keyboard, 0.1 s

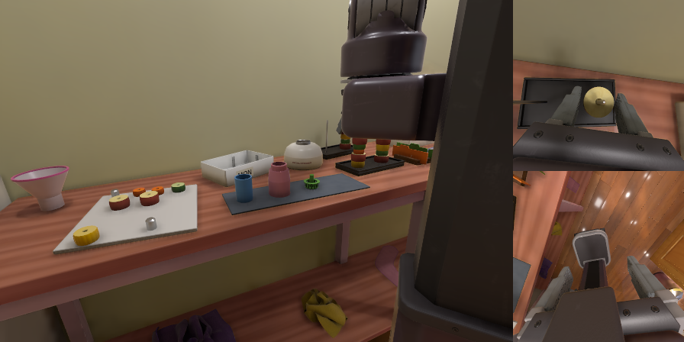R 624 33 552, 0 100 0, 87 0 -49, 94. L 378 184 1069, -18 84 52, 94 0 33, 57. Base. Camera 1141, -2 31 95, 100 5 0

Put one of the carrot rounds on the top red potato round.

L> d1 r11 s5
